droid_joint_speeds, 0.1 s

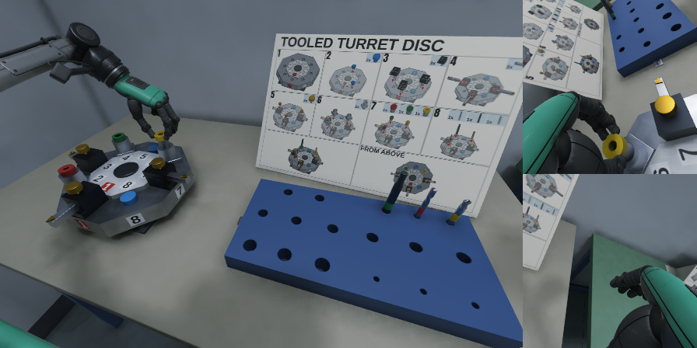R joints 108 87 -49 118 84 -112 48, 373 -401 306, 0 1 -100, 90 -43 0, 96, tips 15 -12 123, 21 106 124, 4 106 125, -13 107 122, -28 104 102. L joints 118 62 -108 57 134 -88 -81, 542 425 121, 0 1 -100, -24 97 1, 24, tips 15 -27 124, 24 -66 125, 6 -67 125, -10 -42 56, -22 -42 51. Torso joints 222. Base. Head 17 32. Camera 152 27 388, 72 25 -64, 29 -96 -4

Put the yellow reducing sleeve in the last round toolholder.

[0.00, 0.00, 0.00, 0.00, 0.00, 0.00, 0.00, 0.00, 0.000, 0.000, 0.000, 0.000, 0.000, 0.000, 0.000, 0.000, 0.000, 0.000, 0.000, 0.000, 0.000, 0.000, 0.000, -0.06, 0.00, 0.01, -0.01, 0.00, 0.04, -0.03, 0.90, 0.000, 0.000, 0.000, 0.000, 0.000, 0.000, 0.000, 0.000, 0.000, 0.000, 0.000, 0.000, 0.000, 0.000, 0.000, 0.000, 0.000, 0.000, 0.00, 0.00, 0.00]
